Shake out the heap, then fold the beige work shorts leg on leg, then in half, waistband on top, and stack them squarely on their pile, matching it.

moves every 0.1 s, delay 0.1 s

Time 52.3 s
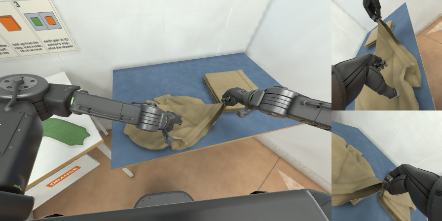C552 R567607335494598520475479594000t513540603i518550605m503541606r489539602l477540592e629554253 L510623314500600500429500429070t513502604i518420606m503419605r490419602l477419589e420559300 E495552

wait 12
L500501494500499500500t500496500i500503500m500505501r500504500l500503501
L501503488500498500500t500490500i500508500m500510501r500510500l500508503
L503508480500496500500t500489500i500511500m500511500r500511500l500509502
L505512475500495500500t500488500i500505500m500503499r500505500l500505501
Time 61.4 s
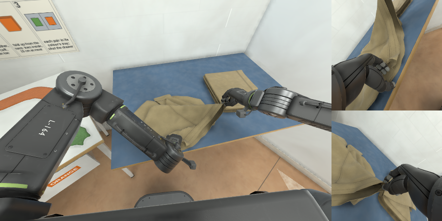C552 R567607335494598520475479594000t513540603i518550605m503541606r489539602l477540592e629554253 L514641300500600500473500404028t512481604i517440605m503441605r490441602l477439592e447562305 E495552

Lt500496500i500504500m500504500r500505500l500505500
Lt500496500i500504500m500504500r500505500l500505500
Lt500496500i500504500m500504500r500505500l500505500
Lt500496500i500504500m500504501r500505500l500505500
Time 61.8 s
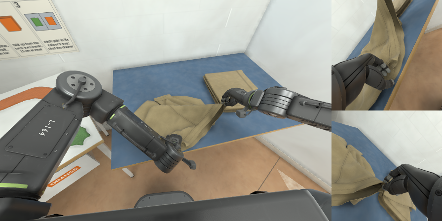C552 R567607335494598520475479594000t513540603i518550605m503541606r489539602l477540592e629554253 L514641300500600500473500404018t512476604i517445605m503446605r490447602l477445592e447562305 E495552

L499501499t500496500i500504500m500504501r500505500l500505500
L499502499t500495500i500504500m500504500r500505500l500505500
Lt500495500i500504500m500505500r500505500l500505500
Lt500495500i500505500m500504500r500505500l500505500
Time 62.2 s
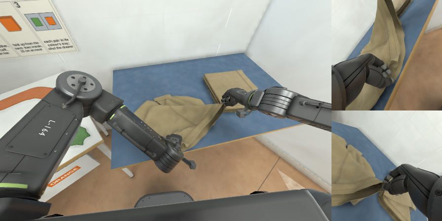C552 R567607335494598520475479594000t513540603i518550605m503541606r489539602l477540592e629554253 L514641300500600500473500404008t513471605i517450605m503451605r490452602l477451592e447562305 E495552

Lt500495500i500505500m500504501r500505500l500505500
Lt500495500i500505500m500504501r500505500l500505500
Lt499494500i500505500m500504501r500505500l500505500
Lt499493499i500505499m500505500r500505500
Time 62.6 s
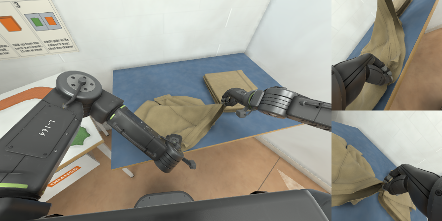C552 R567607335494598520475479594000t513540603i518550605m503541606r489539602l477540592e629554253 L514641301500600500473501404000t513467605i517455606m503457605r490458603l476458592e447562305 E495552

Lt500493499i500506498m500505500
Lt501487496i500506498m500501499
Lt503470486i498515494m501505497
Lt507456472i497524487m501510494
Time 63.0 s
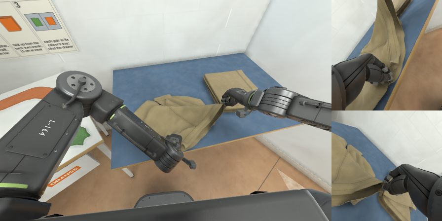C552 R567607335494598520475479594000t513540603i518550605m503541606r489539602l477540592e629554253 L514641300500600500473500404000t513464605i518457606m503460605r490462603l477460592e447562305 E495552

Lt508456469i496527485m501511494
Lt509460470
Lm501512493
L499502499t509464472i496524485
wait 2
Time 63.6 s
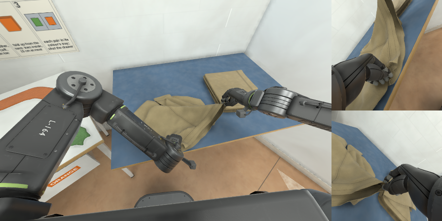C552 R567607335494598520475479594000t513540603i518550605m503541606r489539602l477540592e629554253 L514641300500600500473500404000t512453602i518460605m503462604r490462602l477460592e447562305 E495552

hold
Lt509467474
Lt509469475i496522487
L499501498
L499502498
Li496523485
hold
Li496523486
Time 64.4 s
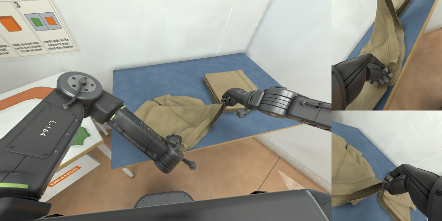C552 R567607335494598520475479594000t513540603i518550605m503541606r489539602l477540592e629554253 L514642300500600500473500404000t511449600i518462604m504466602r490462602l477460592e447562305 E495552

L499501499i496521487
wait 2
L499498500i496522486
R499498499 L498494500501500500500
R498496500501500500500 L497486501502499500500
R497495500 L495479501503499499500
